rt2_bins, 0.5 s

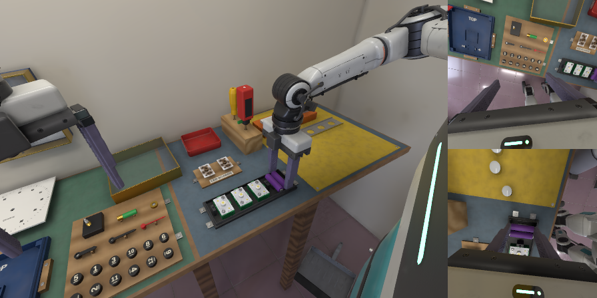R 362 -268 31, 0 0 -100, -93 38 0, 63. L 478 156 243, 0 0 -100, 0 -100 0, 128. Base. Camera 179 126 474, 56 -55 -62, -74 -66 -9

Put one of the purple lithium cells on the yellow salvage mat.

0 132 120 153 128 128 128 162 128 128 128 128 128 128 0 128 128 128
